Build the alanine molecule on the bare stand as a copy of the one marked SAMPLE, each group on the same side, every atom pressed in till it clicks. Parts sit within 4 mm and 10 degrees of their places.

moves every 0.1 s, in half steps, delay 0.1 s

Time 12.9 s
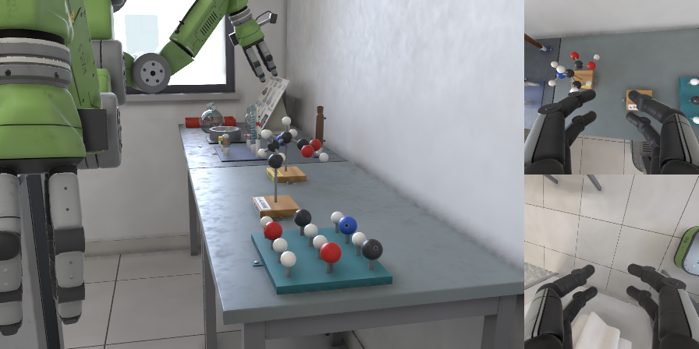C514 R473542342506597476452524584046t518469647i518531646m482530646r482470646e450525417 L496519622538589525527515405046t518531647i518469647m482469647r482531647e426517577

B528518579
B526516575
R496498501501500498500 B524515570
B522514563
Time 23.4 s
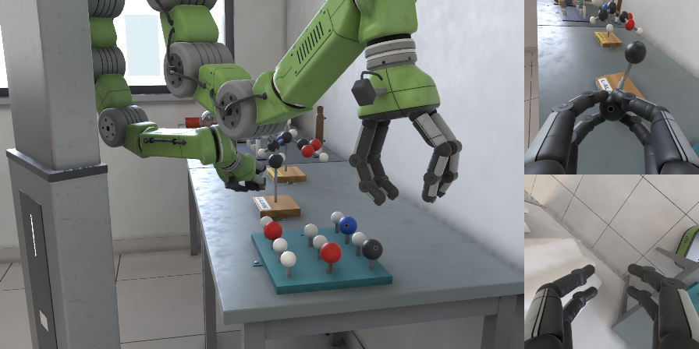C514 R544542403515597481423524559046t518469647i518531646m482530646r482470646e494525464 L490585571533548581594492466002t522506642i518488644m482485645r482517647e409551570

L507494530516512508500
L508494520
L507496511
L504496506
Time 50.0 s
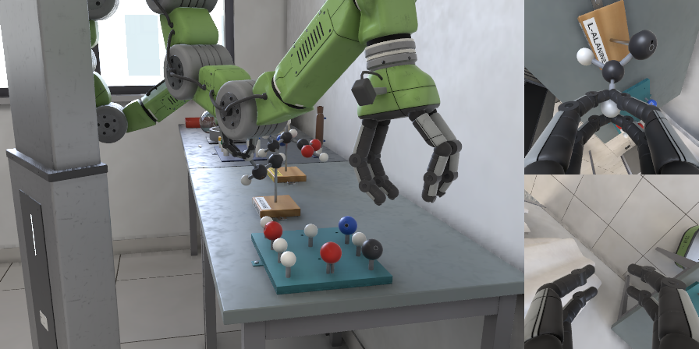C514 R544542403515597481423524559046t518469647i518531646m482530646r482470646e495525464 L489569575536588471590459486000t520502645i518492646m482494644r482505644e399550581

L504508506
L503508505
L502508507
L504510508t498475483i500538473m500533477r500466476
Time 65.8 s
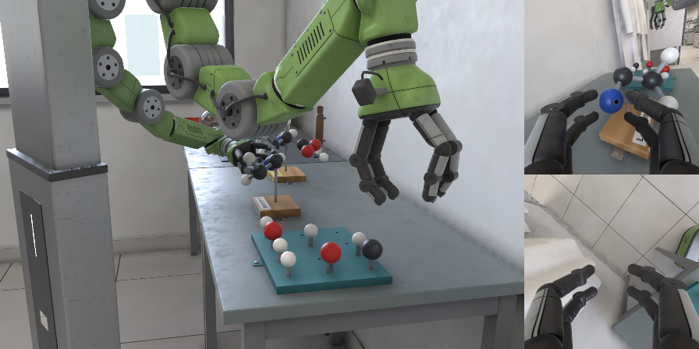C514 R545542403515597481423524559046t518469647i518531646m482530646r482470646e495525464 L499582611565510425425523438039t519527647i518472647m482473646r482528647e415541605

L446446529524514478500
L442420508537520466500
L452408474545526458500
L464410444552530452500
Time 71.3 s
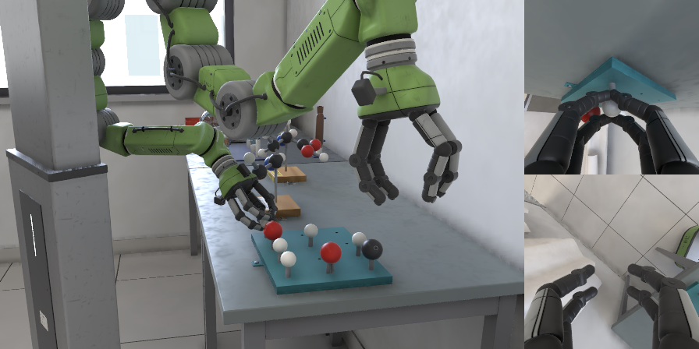C514 R544542403515597481423524559046t518469647i518531646m482530646r482470646e495525464 L500596529559564451564501577000t520503644i518493645m482496644r482506644e389553582

L499444504499500497500
L502434507496498494500
L506420525491492497500
L514406547487486500500
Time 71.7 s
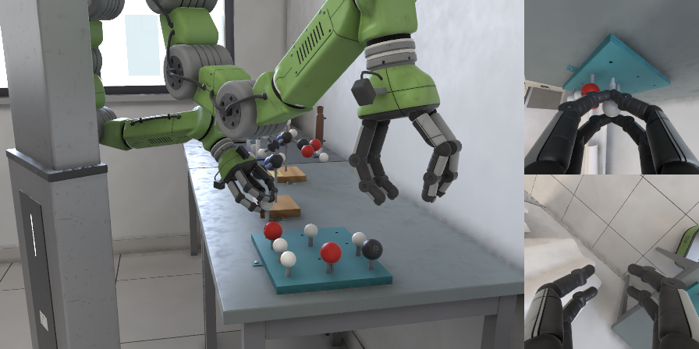C514 R544542403515597481423524559046t518469647i518531646m482530646r482470646e495525464 L501583532561561450562502579000t520503644i518493645m482496644r482506644e388552583

L521408570485482506500
L529420590485480512500
L533434604487480519500
L537444611490484524500
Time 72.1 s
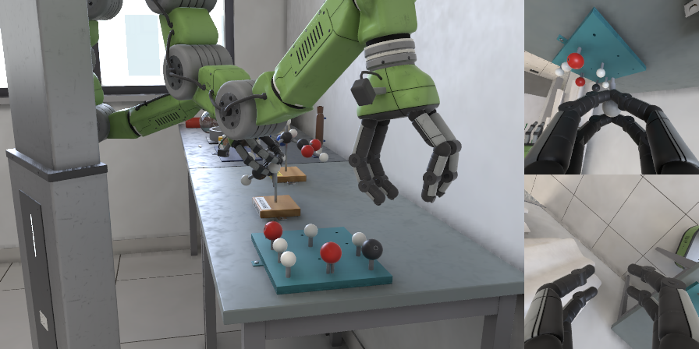C514 R544542403515597481423524559046t518469647i518531646m482530646r482470646e495525464 L506565549563562453550514585000t520503644i518493645m482496644r482506644e393549581

L539456616494488530500
L542466621497494535500
L543474624499500542500
L541482623499504546500
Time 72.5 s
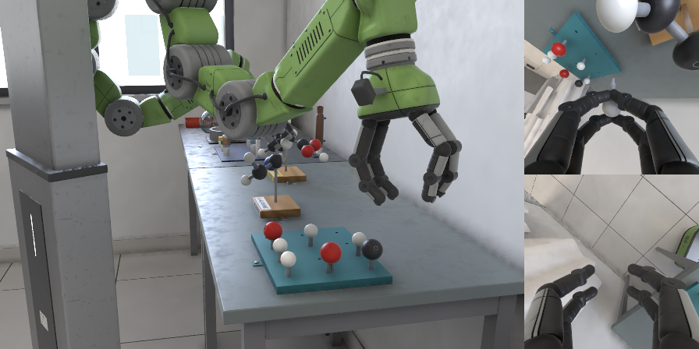C514 R544542403515597481423524559046t518469647i518531646m482530646r482470646e495525464 L515559574548574453540529587000t520503644i518493645m482496644r482506644e416543586

L538490620496504549500
L533496612492500550500t498474482i500539471m500536473r500463473
L528502600487492553500t498477485i500535476m500532478r500467478
L525508590483484551500t498478486i500534477m500531479r500468479
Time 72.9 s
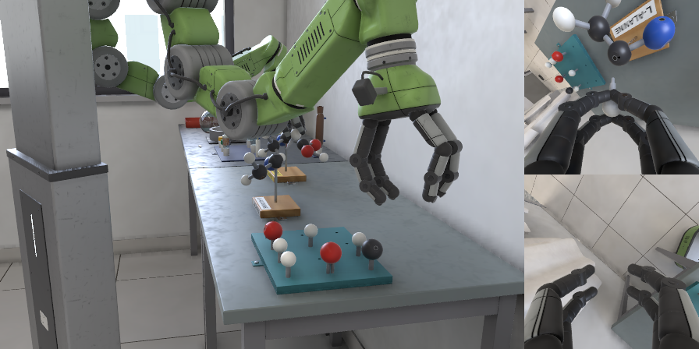C514 R545542403515597481423524559046t518469647i518531646m482530646r482470646e495525464 L521558595523582448530545584000t520503644i518493645m482496644r482506644e436530597

L517518588477474549500t498477485i500535476m500532477r500467477
L511528588477462545500i500536475m500533476r500466476
L499548586482452536500t498476484i500537474m500534475r500465475
L485564577486452529500t498475483i500537473m500535474r500464474
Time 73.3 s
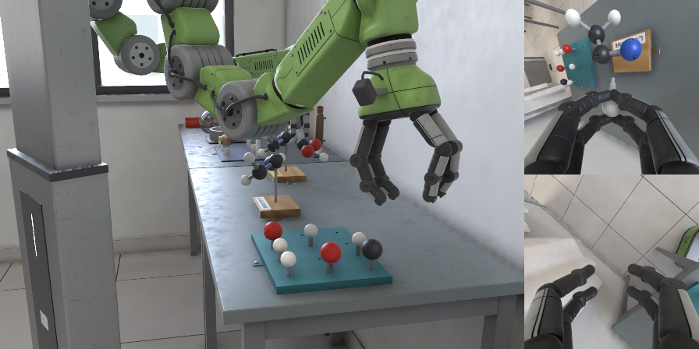C514 R545542403515597481423524559046t518469647i518531646m482530646r482470646e494525464 L525564616507577436488564576000t520503644i518493645m482496644r482506644e454511616

L472562541489468520500t498474482i500538472m500536473r500463473
L467546504494488513500i500539471m500536472r500463472
L471530486497500509500t498473481i500540470m500537471r500462471
L481514487498504506500t498472480i500541468m500538470r500461470
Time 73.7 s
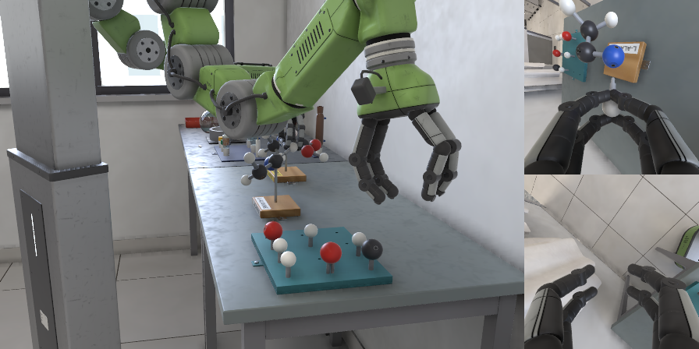C514 R544542403515597481423524559046t518469647i518531646m482530646r482470646e494525464 L519574620506573432470566569000t520503644i518493645m482496644r482506644e452513620

L489506490i500541467m500539469r500460469
L491504495499502502500t498471479i500542466m500539468r500460468e501506498
Le502504501
hold
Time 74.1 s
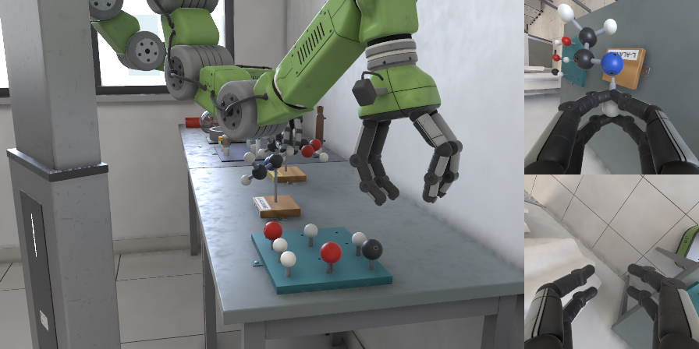C514 R545542403515597481423524559046t518469647i518531646m482530646r482470646e495525464 L518575619504573432470566569000t520503644i518493645m482496644r482505644e452514619

hold
hold
hold
hold
L496498499
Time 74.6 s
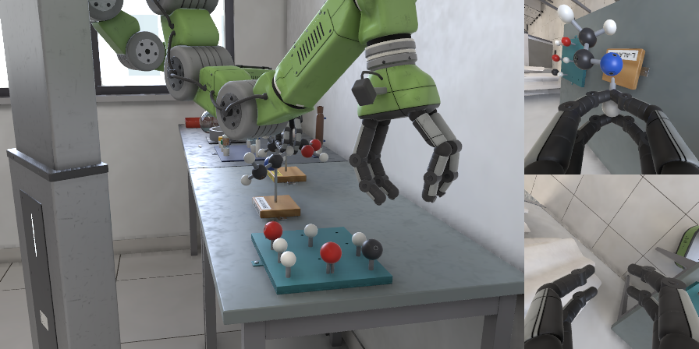C514 R545542403515597481423524559046t518469647i518531646m482530646r482470646e495525464 L518575619504573432470566569000t520503644i518493645m482496644r482505644e452514619

hold
L496498499
hold
L496498499
hold
L496498499498500499500
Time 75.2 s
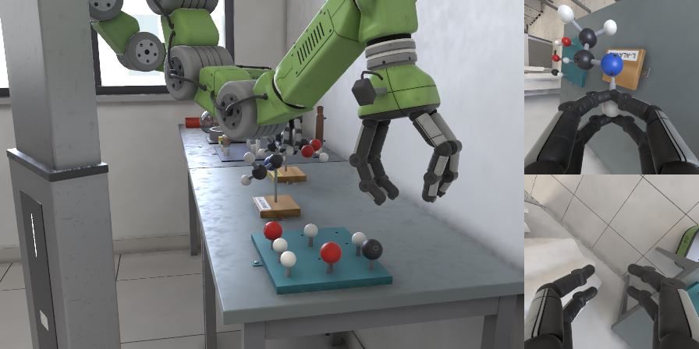C514 R545542403515597481423524559046t518469647i518531646m482530646r482470646e495525464 L518575618504573432470566569000t520503644i518493645m482496644r482505644e452514619

L497498497497500501500
L497500495
L498500493497498501500
L496502494
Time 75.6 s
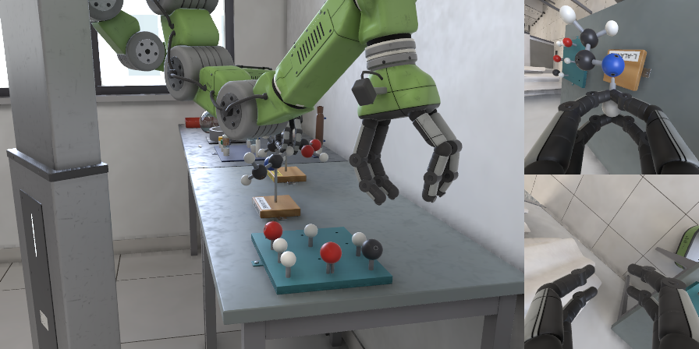C514 R545542403515597481423524559046t518469647i518531646m482530646r482470646e495525464 L518575617503572431469567568000t520503644i518493645m482496644r482505644e453514619

L492502493
L490502492t498474482i500539471m500536472r500463472
L490502492t498476484i500536475m500533476r500466476
L489502494i500536474
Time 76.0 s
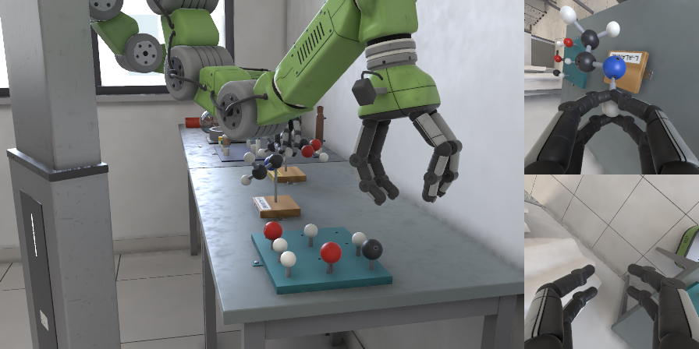C514 R545542403515597481423524559046t518469647i518531646m482530646r482470646e495525464 L516576616504572430469567567000t520503644i518493645m482496644r482506644e451516618

L487502494t498477485i500535476m500532477r500467477
L488502492t498481488i500530481m500527482r500472482
L488502492t498485491i500525486m500522487r500477487
L490502492
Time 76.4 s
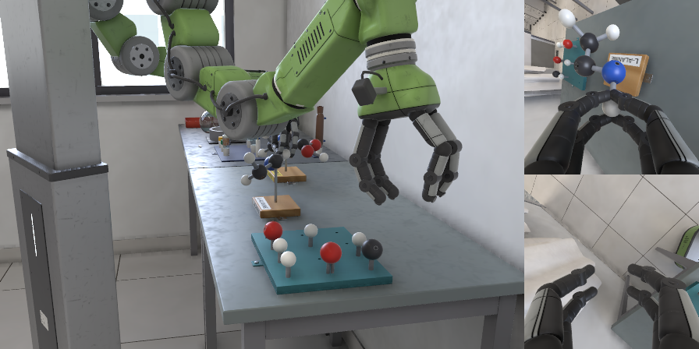C514 R545542403515597481423524559046t518469647i518531646m482530646r482470646e495525464 L515577615504572430469567567000t520503645i518493645m482495644r482506644e449517616

L488504492t499486493i500522488m500520489r500479489
L487504489t499485492i500523487m500521488r500478488
L485506489t499484491i500525486m500522487r500477487
L484508486i500526485m500523486r500476486
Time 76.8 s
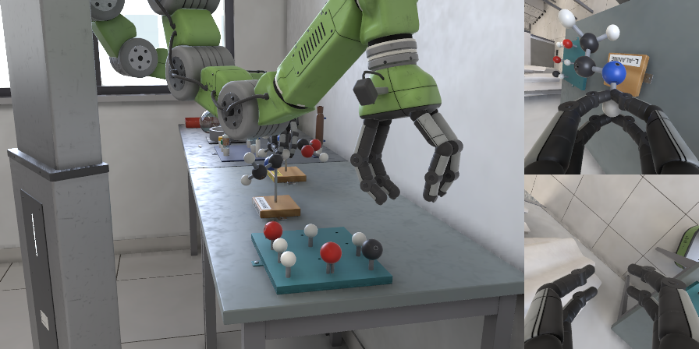C514 R545542404515597481423524559046t518469647i518531646m482530646r482470646e495525464 L515577615504572431469567567000t520504645i518493645m482495644r482506644e448518616

L482508485t498482490i500527484m500524485r500475485
L494498498500500500500t498482489m500525484r500474484
L496498499499502502500t498486492i500522488m500520489r500479489
Lt498488494i500520490m500518491r500482491
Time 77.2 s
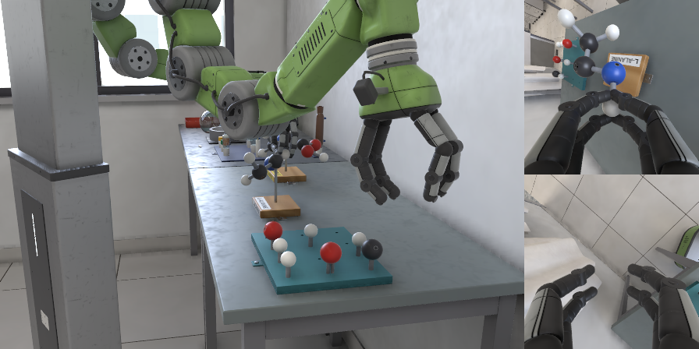C514 R545542403515597481423524559046t518469647i518531646m482530646r482470646e494525464 L515577615504572431469567568000t520504645i518494645m482495644r482506644e448518616

Lm500517491
Lt499486493i500521489m500518490r500480490
Lt499485492i500522488m500520489r500478489
L494500498i500524487m500521488r500477488
L497498501t498484491i500525486m500522487r500476487
